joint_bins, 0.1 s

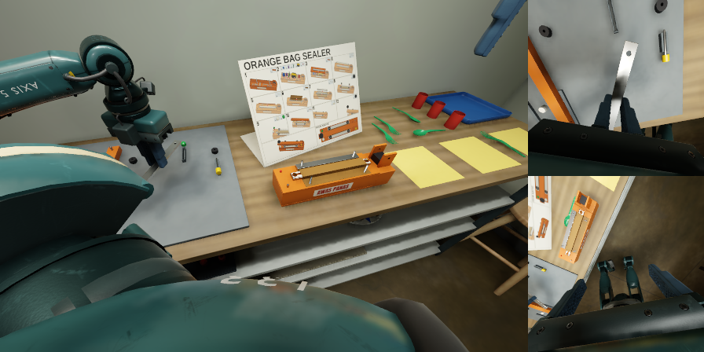R joints 149 14 -118 76 -34 98 -129, 412 -65 384, 0 0 -100, 0 -100 0, 110. L joints 78 112 -70 130 -81 95 41, 243 448 124, -1 1 -100, 37 -93 -1, 17. Torso joints 323. Base. Head 34 46. Camera 96 46 432, 57 39 -72, 57 -82 0

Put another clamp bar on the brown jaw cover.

128 128 128 128 128 128 128 255 126 111 132 129 127 131 134 0 128 128 128 128 128 128
